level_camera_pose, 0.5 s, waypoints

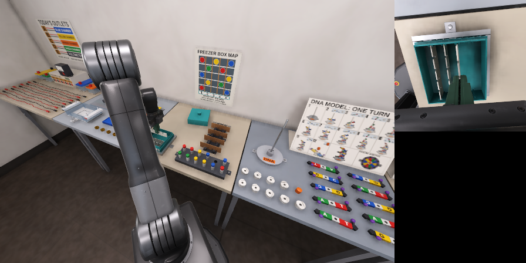R -234 563 632, 0 100 0, 41 0 91, 1. Base. Camera 1443, 0 67 74, 100 0 0
R441641408500600500541500591001 B500500500

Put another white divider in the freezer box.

R441644408500600500541499591000
